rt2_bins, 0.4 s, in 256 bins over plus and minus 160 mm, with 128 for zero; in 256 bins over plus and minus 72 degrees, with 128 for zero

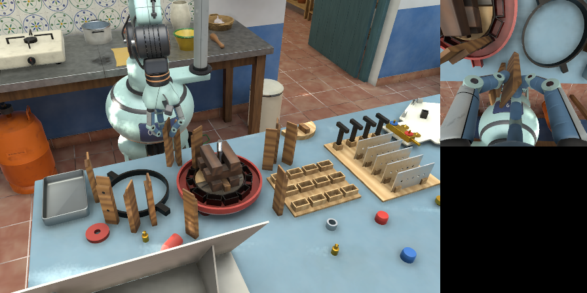R 336 -31 154, 3 3 -100, -50 -87 -4, 8, tips 0 -15 146, 5 9 142, -6 9 142. Base. Camera 1129 -180 687, -75 29 -59, 36 93 1

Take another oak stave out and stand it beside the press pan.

0 115 127 107 128 128 128 204 128 128 128 128 128 128 128 128 128 128 128 128
